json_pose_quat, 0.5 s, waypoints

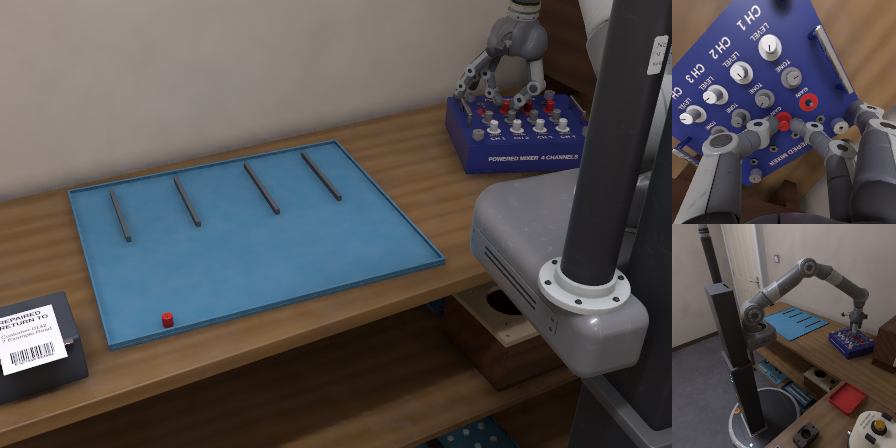R 706 -217 896, 3 3 -100, 82 57 4, 13, tips 0 -19 176, 30 95 176, 0 17 178, -30 95 176. Base. Camera -567 600 1549, 79 -28 -55, -33 -94 0
{"arm": {"position": [0.706, -0.217, 0.896], "rotation": [0.008, 0.465, 0.885, 0.021], "gripper": 0.013, "thumb": [0.000, -0.019, 0.176], "index": [0.030, 0.095, 0.176], "middle": [0.000, 0.017, 0.178], "ring": [-0.030, 0.095, 0.176]}, "base": [0.000, 0.000, 0.000]}

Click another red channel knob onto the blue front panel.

{"arm": {"position": [0.706, -0.216, 0.913], "gripper": 0.017, "thumb": [0.000, -0.021, 0.176], "index": [0.030, 0.110, 0.168], "middle": [0.000, 0.019, 0.178], "ring": [-0.030, 0.111, 0.167]}}
